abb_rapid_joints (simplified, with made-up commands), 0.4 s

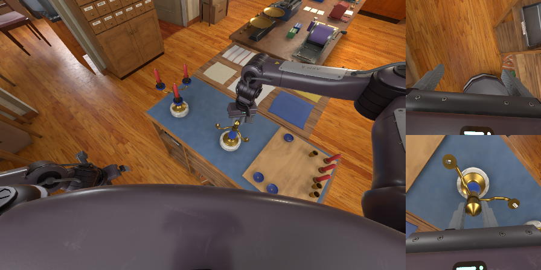R joints 89 27 -107 84 -72 2 136, 515 -123 970, 0 1 -100, -20 98 1, 29. L joints 49 107 -105 137 -25 -40 -48, 233 393 922, 25 18 -95, 57 -82 0, 110. Torso joints 848. Base. Camera 119 6 1541, 48 4 -88, 8 -100 0
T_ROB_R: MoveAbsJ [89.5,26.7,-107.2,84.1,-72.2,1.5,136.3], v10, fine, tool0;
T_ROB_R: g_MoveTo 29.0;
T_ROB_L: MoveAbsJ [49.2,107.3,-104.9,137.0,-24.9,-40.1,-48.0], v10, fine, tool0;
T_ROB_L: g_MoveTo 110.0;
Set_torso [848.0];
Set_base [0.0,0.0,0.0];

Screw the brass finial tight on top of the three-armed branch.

T_ROB_R: MoveAbsJ [88.6,27.0,-106.1,84.2,-72.7,0.3,142.1], v20, fine, tool0;
T_ROB_R: g_MoveTo 39.0;
T_ROB_L: MoveAbsJ [49.2,107.4,-104.9,137.0,-24.9,-40.1,-48.1], v10, fine, tool0;
Set_base [0.1,0.0,0.0];
